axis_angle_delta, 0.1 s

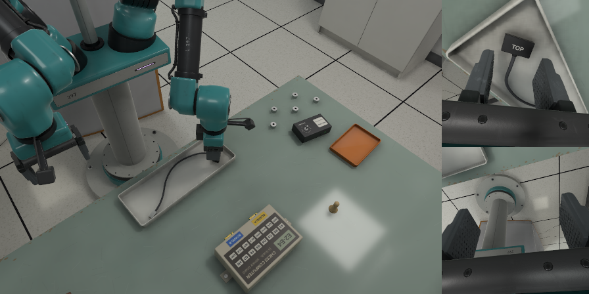R 626 -279 256, 0 0 -100, 0 -100 0, 94. L 654 90 51, 0 0 -100, 80 -60 -1, 47. Camera 1106 -239 798, -47 37 -80, 59 81 3

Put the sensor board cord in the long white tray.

right position: 0.0 0.0 0.0
left position: 0.0 0.6 4.3; rotation: 0.28 0.95 -0.16 0.1; gripper: 8.7
